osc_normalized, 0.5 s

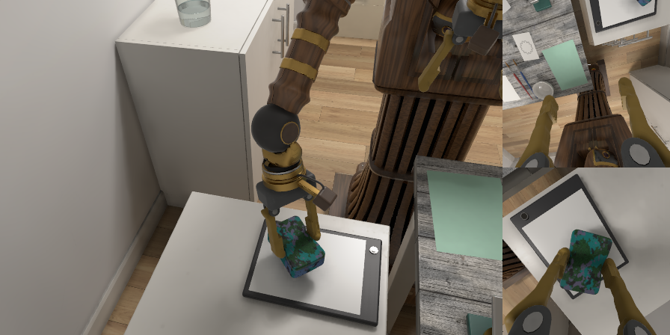R 609 -268 823, 24 22 -95, 67 -74 0, 54. L 427 -50 1040, 0 0 -100, 0 -100 0, 100. Camera 1008 -214 1407, -67 -21 -71, -26 97 -5

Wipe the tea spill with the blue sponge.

[-0.059, -0.161, 0.005, 0.000, 0.000, 0.000, -0.08, 0.000, 0.000, 0.000, 0.000, 0.000, 0.000, -1.00]
